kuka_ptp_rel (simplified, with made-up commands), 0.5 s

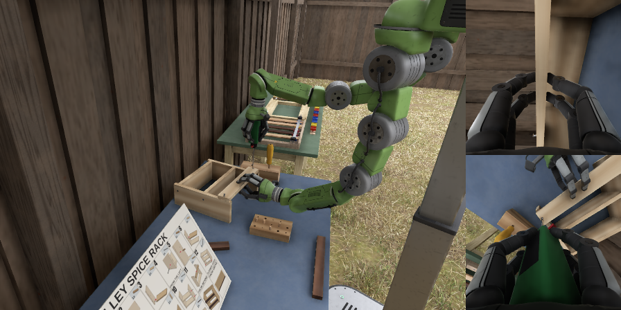R joints -28 40 24 38 136 125 94, 603 75 263, 3 2 -100, 36 93 3, 17, tips 20 -16 144, 18 18 145, -18 18 146, -18 -18 145. L joints -12 -4 3 55 -130 -50 164, 562 202 104, 98 22 0, 0 0 -100, 8, tips 18 9 145, 18 -15 146, -18 -15 146, -18 9 145. Torso joints 848. Base. Camera -154 1097 790, 59 -68 -43, -75 -66 3

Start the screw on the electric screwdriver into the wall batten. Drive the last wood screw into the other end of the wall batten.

R: PTP_REL {A1 -0.67, A2 -1.73, A3 1.39, A4 1.15, A5 -0.82, A6 1.29, A7 -0.13}
R: GRIP(2.3)
L: GRIP(0.0)
